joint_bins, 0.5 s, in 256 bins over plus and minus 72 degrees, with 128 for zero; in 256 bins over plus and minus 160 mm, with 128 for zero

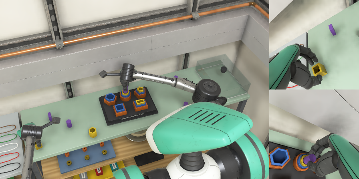R joints 109 6 -81 69 51 -94 79, 663 26 919, 2 -1 -100, 93 -35 2, 14, tips 15 30 124, 24 60 125, 5 59 125, -10 42 56, -22 42 51. L joints 88 91 -68 106 72 -61 34, 544 472 864, 1 0 -100, -97 -25 -1, 34, tips 15 -22 124, 24 -71 125, 6 -71 126, -10 -40 66, -21 -39 59. Torso joints 133. Base. Camera -303 346 1975, 64 -24 -73, -36 -93 0

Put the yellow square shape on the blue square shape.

124 128 126 129 125 130 130 1 128 128 128 128 128 128 128 128 128 128 128 128 128 128 128 127 128 128 128 128 129 128 57 127 126 128 128 135 128 128 132 127 128 128 128 128 128 128 128 128 128 128
